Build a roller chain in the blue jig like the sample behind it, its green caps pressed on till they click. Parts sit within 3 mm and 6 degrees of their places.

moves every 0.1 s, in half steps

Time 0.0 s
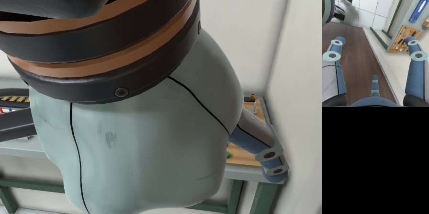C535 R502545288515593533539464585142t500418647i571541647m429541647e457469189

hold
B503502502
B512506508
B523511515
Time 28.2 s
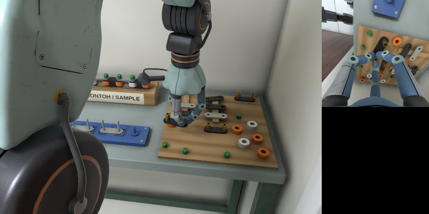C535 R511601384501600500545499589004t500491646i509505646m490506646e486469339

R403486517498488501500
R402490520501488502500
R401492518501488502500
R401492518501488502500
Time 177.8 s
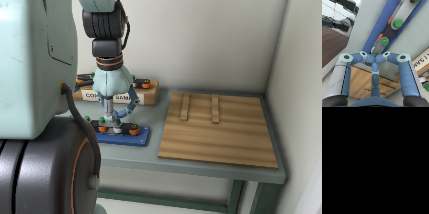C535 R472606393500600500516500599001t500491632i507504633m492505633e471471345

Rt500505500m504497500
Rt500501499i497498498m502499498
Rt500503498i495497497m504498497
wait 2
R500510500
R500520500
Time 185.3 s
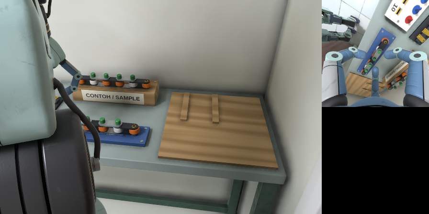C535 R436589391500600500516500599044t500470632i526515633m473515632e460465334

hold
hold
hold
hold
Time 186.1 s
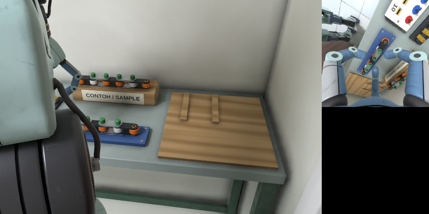C535 R436589391500600500516500599044t500470632i526515633m473515632e460465334

done
